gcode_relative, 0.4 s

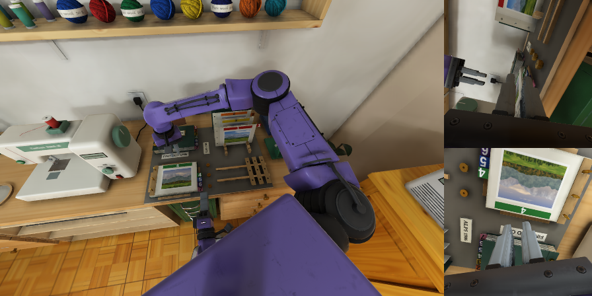R 525 -51 904, 0 1 -100, 1 100 1, 16. L 323 -80 809, 91 -41 0, -4 -9 -100, 14. Base. Head -31 54. Camera 113 -38 1425, 50 -31 -81, -52 -85 0

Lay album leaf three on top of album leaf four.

T1 G91 G1 X2.0 Y-87.4 Z34.7 A0.1 B0.2 C15.7 S16.0
T2 G91 G1 X1.7 Y10.9 Z22.5 A-2.6 B-4.3 C-2.8 S41.7
